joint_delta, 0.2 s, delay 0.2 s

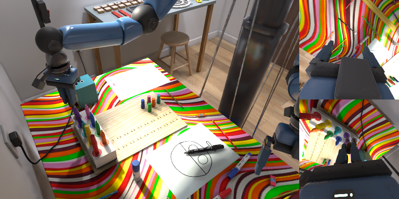R joints 15 43 57 0 -99 137, 654 -367 201, 0 0 -100, 47 -88 0, 15. L joints 7 6 119 -3 -105 7, 507 281 234, 34 9 -94, 26 -97 0, 94. Torso joints 736. Base. Camera 905 205 711, -57 -47 -67, -64 77 0

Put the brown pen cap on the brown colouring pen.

R496481519497503503490 L499500499500501500500 B500500500
